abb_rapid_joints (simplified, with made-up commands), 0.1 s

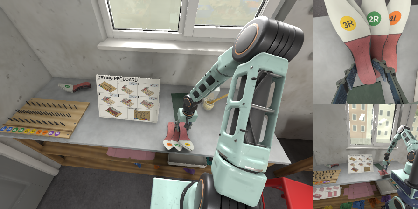R joints 15 45 19 121 -42 19 30, 440 21 39, 3 2 -100, -15 99 1, 55. Torso joints 406. Base. Head 6 49. Camera -4 143 760, 66 7 -75, 10 -99 0
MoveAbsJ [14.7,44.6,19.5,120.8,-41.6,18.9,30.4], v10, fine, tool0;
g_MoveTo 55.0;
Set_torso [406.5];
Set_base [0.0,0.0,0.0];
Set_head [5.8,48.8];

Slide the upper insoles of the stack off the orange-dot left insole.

MoveAbsJ [12.6,44.1,17.2,121.5,-42.7,17.5,32.1], v100, fine, tool0;
g_MoveTo 53.7;
Set_base [0.0,-0.3,0.0];
Set_head [5.6,48.7];
